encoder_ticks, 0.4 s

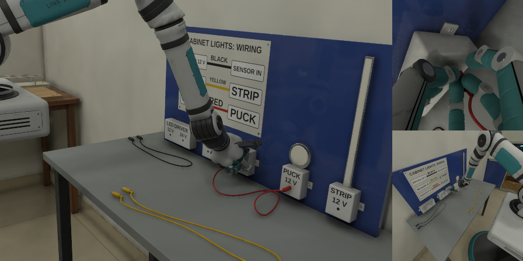R joints 22 56 100 -55 -34 -122, 724 -141 866, 74 19 -64, -66 39 -64, 4, tips 0 -9 144, 27 -9 146, 9 8 145, -7 6 143, -26 -7 146. Torso joints 752. Base. Camera -113 -912 1301, 62 73 -29, 77 -64 5
2295,2689,3187,1417,1666,665,4,0,-9,144,27,-9,146,9,8,145,-7,6,143,-26,-7,146,752,0,0,2048

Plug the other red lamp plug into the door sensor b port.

2293,2690,3183,1420,1666,664,0,0,-9,144,27,-9,146,5,6,143,-4,6,143,-30,-14,149,752,0,0,2048
